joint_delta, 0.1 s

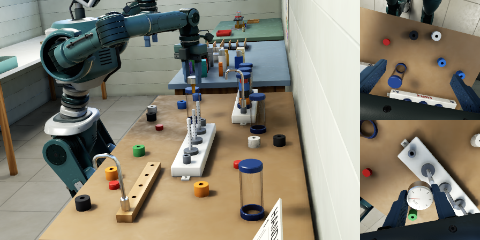R joints 113 37 -104 96 -72 89 -4, 471 -161 220, 1 0 -100, 87 -49 0, 39. L joints 134 39 -92 126 -47 91 -94, 267 110 317, 0 0 -100, 0 100 0, 110. Torso joints 416. Base. Camera 753 -1750 588, -20 93 -30, 98 18 -8

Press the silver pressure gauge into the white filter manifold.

R456462488493469455532490 L500499500500500500501500
